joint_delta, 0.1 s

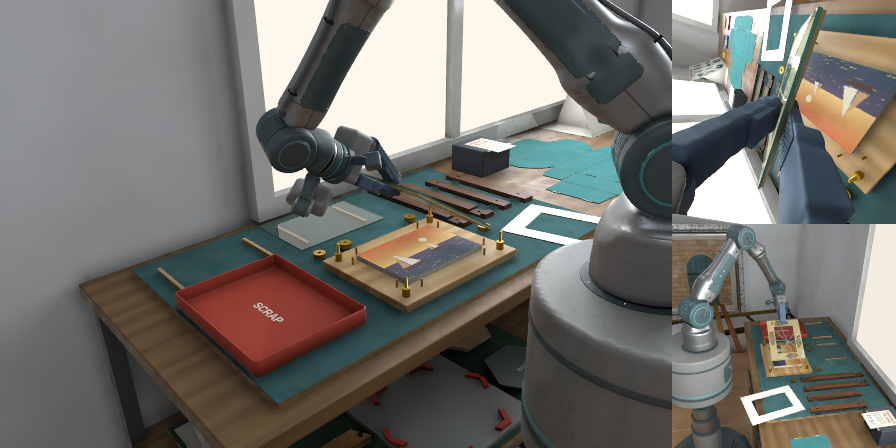R joints -46 37 111 -46 79 63, 431 163 188, 18 -83 -53, -11 52 -85, 5. Torso joints 227. Base. Camera -416 672 557, 83 -39 -40, -45 -89 -6

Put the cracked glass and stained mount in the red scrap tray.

R491500506479498505495
